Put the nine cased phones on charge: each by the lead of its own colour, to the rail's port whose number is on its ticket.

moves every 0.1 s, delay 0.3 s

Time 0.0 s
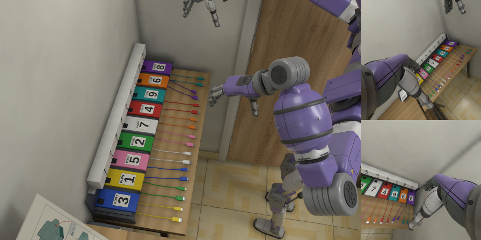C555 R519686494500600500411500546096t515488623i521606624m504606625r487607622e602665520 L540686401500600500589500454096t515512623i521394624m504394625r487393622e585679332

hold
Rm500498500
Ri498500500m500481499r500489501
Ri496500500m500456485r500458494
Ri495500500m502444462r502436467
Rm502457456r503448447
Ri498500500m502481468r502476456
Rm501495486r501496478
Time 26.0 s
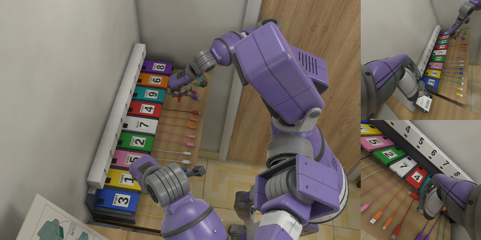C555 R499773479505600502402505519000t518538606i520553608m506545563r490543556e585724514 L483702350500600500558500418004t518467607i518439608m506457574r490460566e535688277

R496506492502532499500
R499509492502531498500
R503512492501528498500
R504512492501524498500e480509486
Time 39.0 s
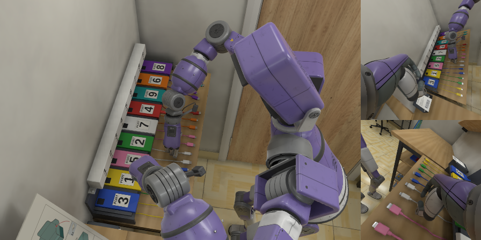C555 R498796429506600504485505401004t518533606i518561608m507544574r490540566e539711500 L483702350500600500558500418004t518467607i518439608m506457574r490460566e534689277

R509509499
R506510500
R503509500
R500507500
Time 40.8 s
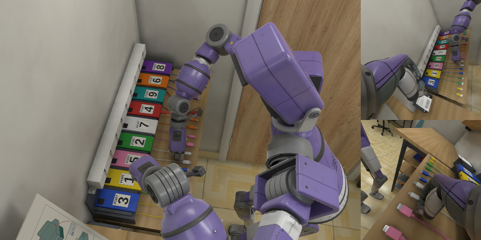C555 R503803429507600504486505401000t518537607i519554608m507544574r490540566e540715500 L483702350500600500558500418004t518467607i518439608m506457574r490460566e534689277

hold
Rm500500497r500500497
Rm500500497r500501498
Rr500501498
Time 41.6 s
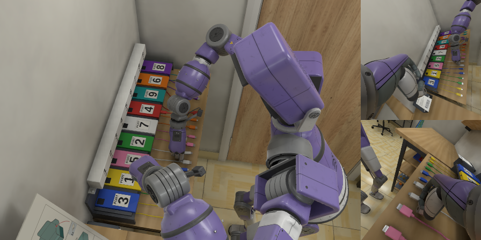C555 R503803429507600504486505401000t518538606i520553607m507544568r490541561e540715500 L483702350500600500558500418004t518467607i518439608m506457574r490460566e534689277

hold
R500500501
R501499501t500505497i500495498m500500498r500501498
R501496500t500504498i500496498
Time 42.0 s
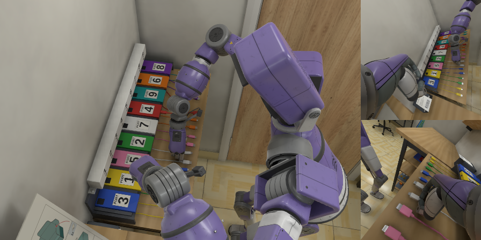C555 R503803429507600505487506401000t518537606i520552607m507544568r490541561e539715500 L483702350500600500558500418004t518467607i518439608m506457574r490460566e534689277

R500491500500501500500
R499484501500504500500
R499480502500507500500t501505497i501495497m500500499
R498477503500513501500
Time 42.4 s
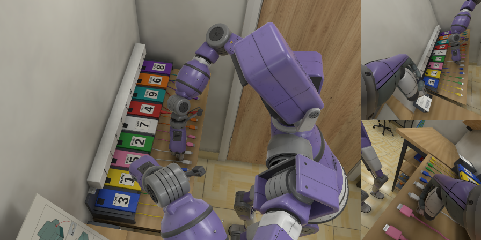C555 R504802429507600505487506401000t517538606i519552608m507544567r490542559e540715500 L483702350500600500558500418004t518467607i518439608m506457574r490460566e534689277

R498475504500520501500t501507496i501493496m500501498r500500498
R497473506500526501500e514477511
R497473507500530501500
R497474507501531501500m500500498r500501498
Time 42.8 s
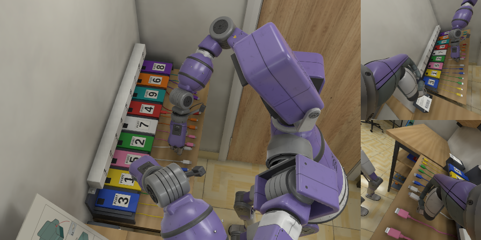C555 R503793430507600504472506404000t517538606i519552608m507544566r490542559e543709503 L483702350500600500558500418004t518467607i518439608m506457574r490460566e534689277

R496474507501532501500
R494476507501532502500
R493479508501532502500
R491485508501533501500
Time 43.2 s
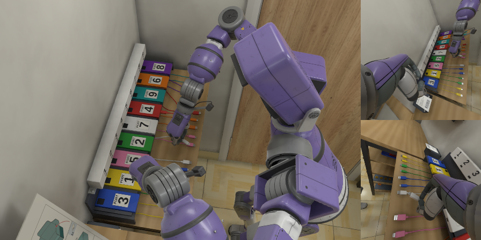C555 R501780433506600502430506429000t517538606i519552608m507545563r490543556e552702509 L483702350500600500558500418004t518467607i518439608m506457574r490460566e534689277

R490492508501532501500
R488497508502531501500e485502492
R488499508502532500500e480501488
R489499507502532500500e478503487
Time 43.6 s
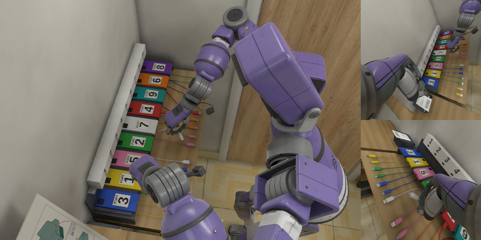C555 R498774436505600501407505464000t517538606i519552608m507545563r490543556e553704510 L483702350500600500558500418004t518467607i518439608m506457574r490460566e534689277

R490500507502532500500e477505485
R492501508502532500500e477505484
R493500508502532500500e478504483
R496502507502531499500e479505482
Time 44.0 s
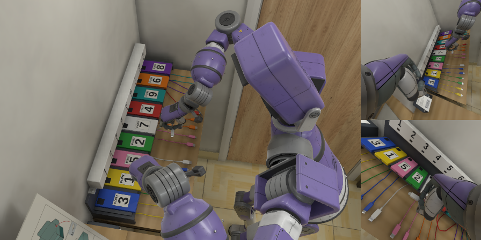C555 R494773440505600502401505511000t517538606i519552608m507545563r490543556e546705505 L483702350500600500558500418004t518467607i518439608m506457574r490460566e535688277

R497503507502532499500e480506481
R500506506502531499500
R503509506502531499500
R506513505502531499500e483502482
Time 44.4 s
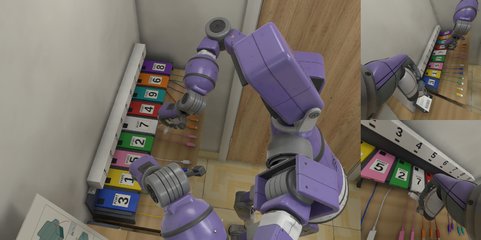C555 R491774444506600501420504560000t517538606i519552608m507545563r490543556e535708497 L483702350500600500558500418004t518467607i518439608m506457574r490460566e534688277

R507515505502531499500e482491481
R508514505502531498500e484490482
R508515505501531498500e490500486
R507515505501530499500e493504489
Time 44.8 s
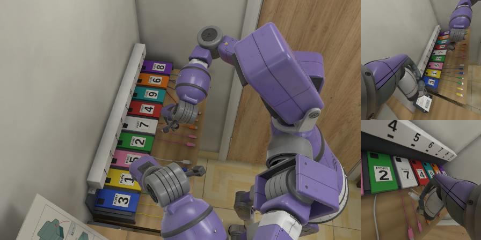C555 R493779446508600500456503590000t517538606i519552608m507545563r490543556e528709489 L483702350500600500558500418004t518467607i518439608m506457574r490460566e534689277

R505514505501527499500e494503491
R500513505500523499500e495505493
R495511504500519499500
R491509503500515499500
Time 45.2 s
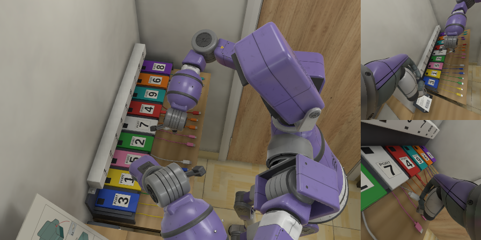C555 R496784448510600498495503600000t517538606i519552608m507545563r490543556e525709485 L483702350500600500558500418004t518467607i518439608m506457574r490460566e535688277

R490508502500511500500
R493505501500507500500
R496503501500504500500
R497501500500502501500
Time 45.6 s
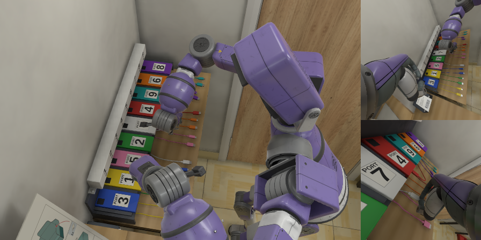C555 R494789449510599495522502598000t517538606i519552608m507545563r490543556e523712482 L483702350500600500558500418004t518467607i518439608m506457574r490460566e534689277

R499500500
hold
hold
hold
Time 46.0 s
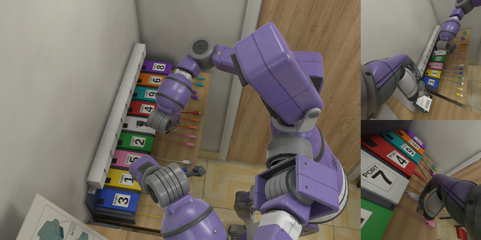C555 R492790449510599495527502596000t517538606i519552608m507545563r490543556e522714481 L483702350500600500558500418004t518467607i518439608m506457574r490460566e534689277

R500500500500499500500
R500500500500498501500
R500499499500496504500
R500498499499494506500
R499498500499494505500
R498499500499496504500
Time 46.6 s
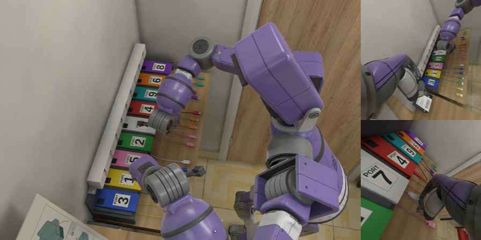C555 R492790449507600495524503597000t517538606i519552608m507545563r490543556e523713481 L483702350500600500558500418004t518467607i518439608m506457574r490460566e534689277

R496500500
R495500501500499501500
hold
R499500500
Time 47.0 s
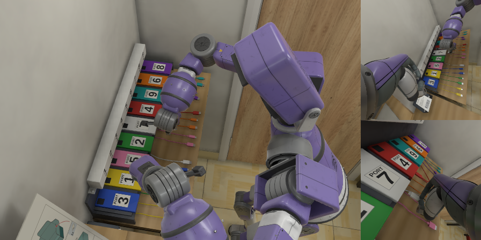C555 R491789449501600494518506598000t517538606i519552608m507545563r490543556e524712483 L483702350500600500558500418004t518467607i518439608m506457574r490460566e534689277

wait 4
R499501501
R498503502
R498503502
R499502501
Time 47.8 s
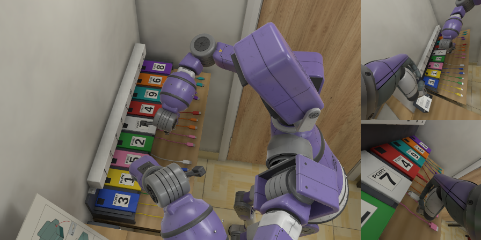C555 R490789449501600494517506598000t517538606i519552608m507545563r490543556e524712483 L483702350500600500558500418004t518467607i518439608m506457574r490460566e534689277

R498501501
R498499500501500500500
R498497498
R499496497
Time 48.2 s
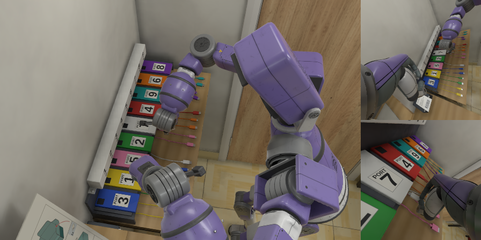C555 R489790450501600494517506598000t517538606i519552608m507545563r490543556e524713483 L483702350500600500558500418004t518467607i518439608m506457574r490460566e534689277

R500496498
R500497499
R500500500
R499503501
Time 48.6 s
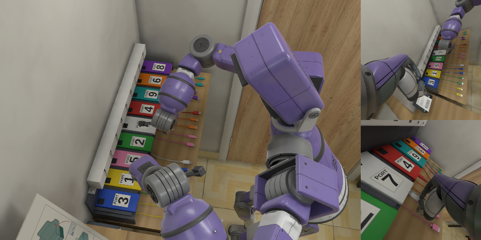C555 R488790450501600495517505598000t517538606i519552608m507545563r490543556e523713482 L483702350500600500558500418004t518467607i518439608m506457574r490460566e534689277

R499504502
hold
R499500501
R498498500
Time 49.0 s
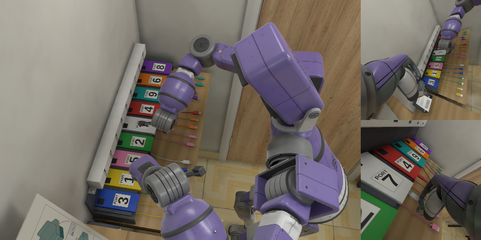C555 R488789449501600495517505598000t517538606i519552608m507545563r490543556e523713482 L483702350500600500558500418004t518467607i518439608m506457574r490460566e534689277

hold
R498499500
R497498500500501499500
R497497500
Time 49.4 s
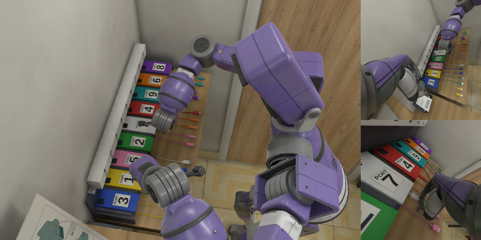C555 R488790450501600495517505598000t517538606i519552608m507545563r490543556e523713482 L483702350500600500558500418004t518467607i518439608m506457574r490460566e534689277

hold
hold
hold
R497500500t502511494i502490493r500500501
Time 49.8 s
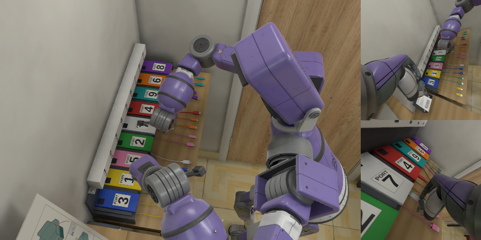C555 R488789450502600495518504598000t517538606i519552608m507545563r490543556e523712482 L483702350500600500558500418004t518467607i518439608m506457574r490460566e534689277

R495499500499500501500t503514492i503487491
R493499501
R491499501e498496497
R490500501i503486491r500500499
R490500502
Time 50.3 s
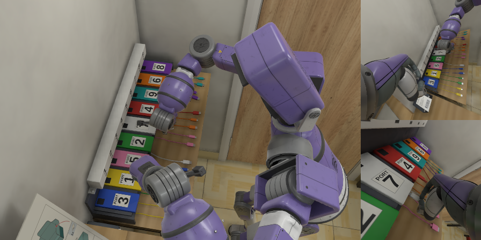C555 R487789450502600494518505598000t516538606i519552608m507545563r490543556e523712482 L483702350500600500558500418004t518467607i518439608m506457574r490460566e534689277

R489500502
R489500501
R487499502t504515491
R486499502
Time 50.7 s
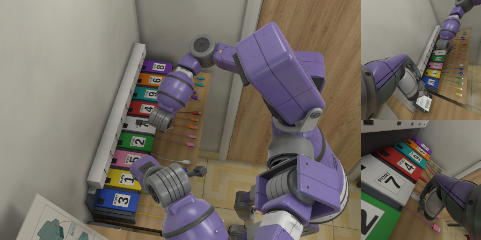C555 R486789450502600494518505598000t515538606i519553608m507545563r490543556e522712481 L483702350500600500558500418004t518467607i518439608m506457574r490460566e534689277

R484499503
R482499503
R480498503t505515491i504484489
R497502501500500500500
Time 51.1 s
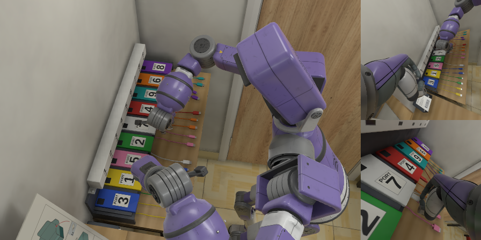C555 R486789450502600494518505598000t515538607i519553609m507545563r490543555e522712481 L484702349500600500558500418004t518467607i518439608m506457574r490460566e535689277

hold
R496502501
hold
hold
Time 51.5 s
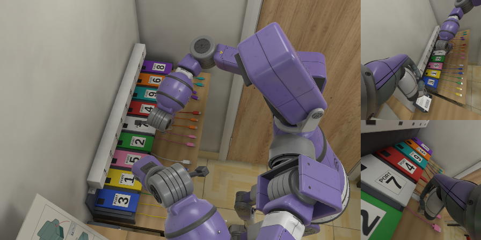C555 R486789450502600494518505598000t516538607i519552609m507545563r490543555e522713481 L484702349500600500558500418004t518467607i518439608m506457574r490460566e535688277

hold
R498501500
R501500499
R502500500
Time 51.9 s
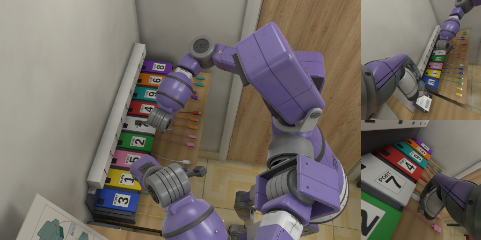C555 R486789450503600494518505598000t516538607i519553609m507545563r490543555e522713481 L483702350500600500558500418004t518467607i518439608m506457574r490460566e534689277

hold
Rt502514492i503487491
hold
hold
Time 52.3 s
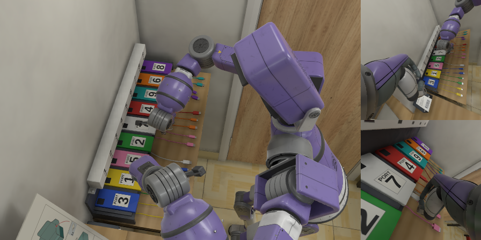C555 R486789450503600494518505598000t517538607i519552609m507545563r490543555e523713481 L483702350500600500558500418004t518467607i518439608m506457574r490460566e534689277

Rt503513492
Rt502509494i502492493m500500502r500499502
Rt501501498i500501497m499499507r500497506
Rt501495500i499508499r500499507
Rt501494500i499509499m499499509r500500507
Rt500494501r500499506
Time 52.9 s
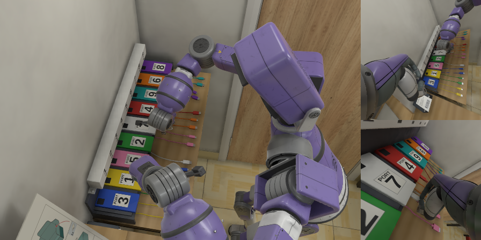C555 R487790450503600494518505598000t517538606i519553608m507544565r490542558e523713481 L483702350500600500558500418004t518467607i518439608m506457574r490460566e534689277

Rt500497500i500503500
Rr500499502
Rt500501500
hold
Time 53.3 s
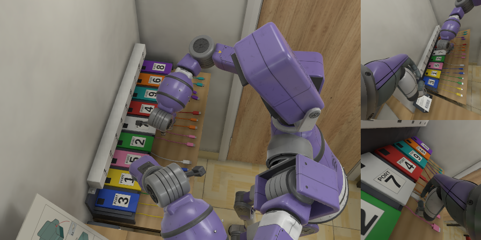C555 R487790450503600494518505598005t518532606i518562607m506543574r490540566e523713481 L483702350500600500558500418004t518467607i518439608m506457574r490460566e534689277

hold
R500497500
R501494499500499500500
R502489499500497500500
R503485498500493500500
R503481495500484501500e502484506
R504478491500475501500e503480507
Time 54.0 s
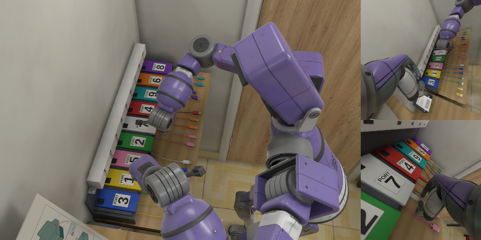C555 R487788450503600494517505598004t518533606i518562607m506543574r490540566e523712482 L483702350500600500558500418004t518467607i518439608m506457574r490460566e534689277

R504477489499467501500e506479510
R504476487499462502500e509478513
R504477486499459502500e512479515
R504479487499459502500e515481517
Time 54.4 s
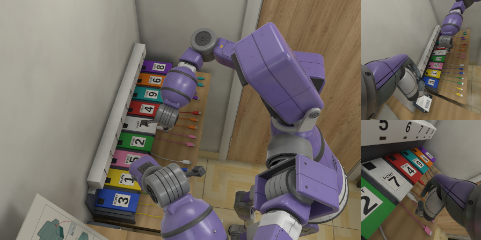C555 R488780448503600495495505600004t518533606i518562607m506543574r490540566e524706484 L483702350500600500558500418004t518467607i518439608m506457574r490460566e534689277

R504485487498460501500e518486519
R503490487498459501500e520490520
R503494487498459501500e521494520
R504498487498459501500e522498520
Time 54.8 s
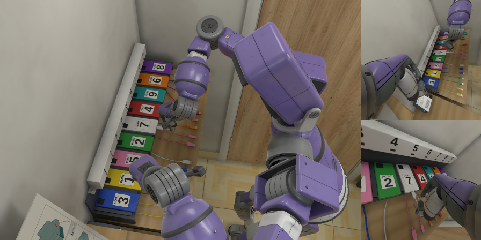C555 R490770441503600495433505574004t518533606i518562607m506543574r490540566e531696493 L483702350500600500558500418004t518467607i518439608m506457574r490460566e534689277

R504499487497459501500e524498520
R504500486497459500500e521498516
R504503486497459499500e517498513
R504506487497459499500e510497506
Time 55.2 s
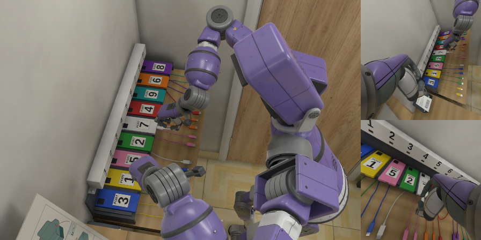C555 R491768436504600495405505529004t518533606i518562607m506543574r490540566e538694499 L483702350500600500558500418004t518467607i518439608m506457574r490460566e534689277

R505511487497459499500e503495501
R504516487498461499500e495502497
R503521488498463499500e488505492
R503525488498465498500e483507488
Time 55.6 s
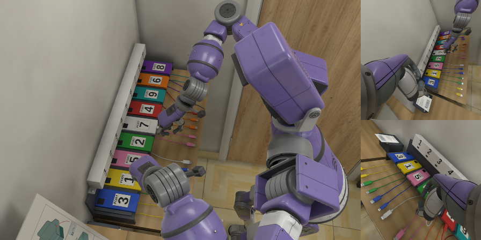C555 R493769430508600496405506468004t518533606i518562607m506543574r490540566e544692504 L483702350500600500558500418004t518467607i518439608m506457574r490460566e534689277

R502526489498467499500e483520488
R502530489499466499500e484534489
R503531490499467499500e485537487
R503529491499473499500
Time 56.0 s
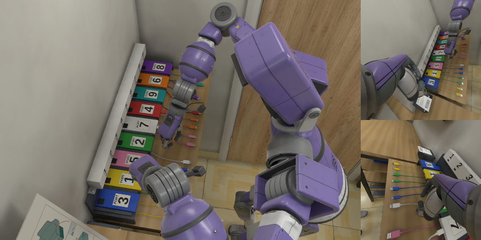C555 R495778424512599499442506419004t518533606i518562607m506543574r490540566e538696499 L483702350500600500558500418004t518467607i518439608m506457574r490460566e535688277

R503526493499481499500
R502520496500490500500
R501512499500496501500
R500506500
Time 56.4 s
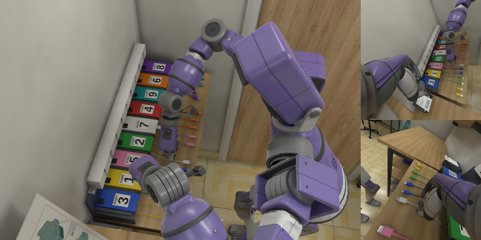C555 R496790420514599502477506403004t518533606i518562607m506543574r490540566e533708495 L483702350500600500558500418004t518467607i518439608m506457574r490460566e535688277

R500503500500500500500
R500501500
R500500500
hold
